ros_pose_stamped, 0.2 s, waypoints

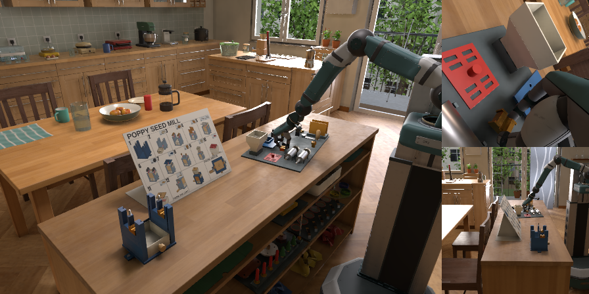R -29 -601 839, -24 9 -97, 19 -97 -14, 10, tips 15 27 124, 15 61 126, 7 44 71. Base. Camera 1287 -26 1474, -74 -53 -42, -59 81 1
pose: {position: {x: -0.0290, y: -0.6012, z: 0.8391}, orientation: {x: -0.987, y: -0.101, z: 0.113, w: 0.058}}
gripper: {position: 0.0099}
thumb: {thumb_x: 0.0154, thumb_y: 0.0274, thumb_z: 0.1240}
index: {index_x: 0.0155, index_y: 0.0607, index_z: 0.1255}
middle: {middle_x: 0.0067, middle_y: 0.0440, middle_z: 0.0707}
base: {forward: 0.0000, left: 0.0000, turn_left: 0.000}

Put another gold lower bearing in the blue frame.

pose: {position: {x: 0.0035, y: -0.5987, z: 0.8594}, orientation: {x: -0.984, y: -0.127, z: 0.115, w: 0.055}}
gripper: {position: 0.0000}
thumb: {thumb_x: 0.0154, thumb_y: 0.0339, thumb_z: 0.1230}
index: {index_x: 0.0165, index_y: 0.0521, index_z: 0.1235}
middle: {middle_x: 0.0067, middle_y: 0.0440, middle_z: 0.0685}
base: {forward: -0.0001, left: 0.0000, turn_left: 0.000}
